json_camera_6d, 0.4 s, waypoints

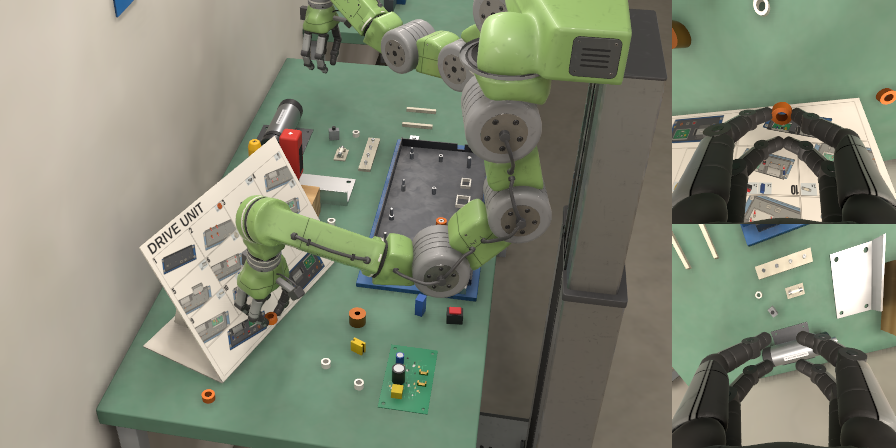R -33 -392 2185, 1 80 60, -45 54 -71, 27, tips 18 -21 147, 18 22 147, -18 21 146, -18 -21 146. L -136 163 1688, -7 67 74, -66 53 -54, 17, tips 18 14 146, 18 -20 147, -18 -6 144, -18 6 144. Base. Camera 1246, -2 -79 -61
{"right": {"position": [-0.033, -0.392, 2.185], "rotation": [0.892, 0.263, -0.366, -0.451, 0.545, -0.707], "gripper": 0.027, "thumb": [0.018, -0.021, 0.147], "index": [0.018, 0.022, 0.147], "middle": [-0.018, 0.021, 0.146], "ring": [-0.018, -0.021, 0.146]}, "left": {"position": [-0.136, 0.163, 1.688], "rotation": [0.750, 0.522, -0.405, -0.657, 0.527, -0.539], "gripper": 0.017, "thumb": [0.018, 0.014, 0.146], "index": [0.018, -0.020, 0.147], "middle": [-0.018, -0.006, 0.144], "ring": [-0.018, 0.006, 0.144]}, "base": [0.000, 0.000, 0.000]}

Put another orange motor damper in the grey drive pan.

{"right": {"position": [-0.034, -0.392, 2.186], "rotation": [0.893, 0.264, -0.366, -0.451, 0.545, -0.707], "gripper": 0.027, "thumb": [0.019, -0.021, 0.147], "index": [0.018, 0.023, 0.147], "middle": [-0.018, 0.022, 0.146], "ring": [-0.018, -0.022, 0.146]}, "left": {"position": [-0.050, 0.093, 1.787], "rotation": [0.786, 0.493, -0.373, -0.612, 0.540, -0.578], "gripper": 0.003, "thumb": [0.018, 0.006, 0.143], "index": [0.018, -0.006, 0.142], "middle": [-0.018, -0.001, 0.141], "ring": [-0.018, 0.001, 0.141]}, "base": [0.000, 0.000, 0.000]}
